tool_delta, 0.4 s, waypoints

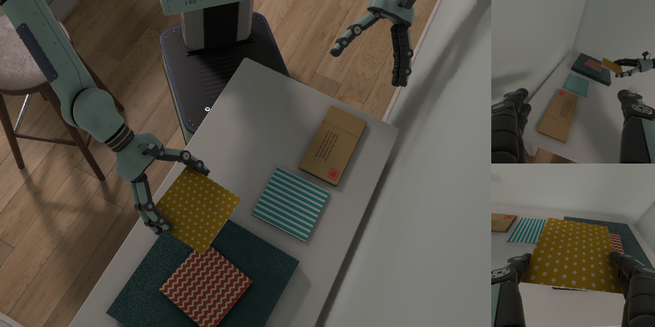R -85 1010 366, 65 62 -44, -51 -7 -85, 141, tips 0 -82 178, 15 74 180, -15 87 178. L 352 909 676, -34 46 -82, -92 -34 18, 152, tips 0 92 177, 15 -91 178, -15 -91 178. Camera 1150, 5 91 41, 100 -6 0

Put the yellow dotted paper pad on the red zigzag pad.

R511600566491501506485t500520505i500485502m500479505 L500500500500500500500
